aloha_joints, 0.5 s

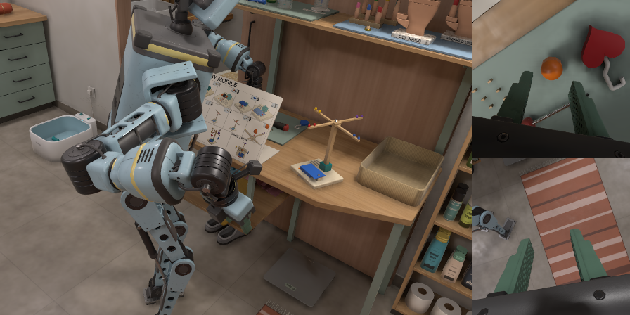R joints 118 141 -83 111 111 -94 121, 116 -609 286, 39 25 -89, 55 -83 0, 42. L joints 96 64 -104 102 -99 70 36, 435 380 71, -1 1 -100, 8 100 1, 42. Torso joints 484. Base. Camera -103 -1287 900, 24 82 -53, 97 -23 8
[1.679, 1.119, -1.811, 1.781, -1.730, 1.227, 0.621, 0.38, 2.055, 2.453, -1.442, 1.941, 1.937, -1.642, 2.106, 0.38, 0.484, 0.000, 0.000, 0.000]

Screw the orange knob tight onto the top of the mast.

[1.608, 1.081, -1.842, 1.718, -1.769, 1.135, 0.621, 0.38, 2.055, 2.453, -1.442, 1.941, 1.937, -1.642, 2.106, 0.38, 0.484, 0.000, 0.000, 0.000]
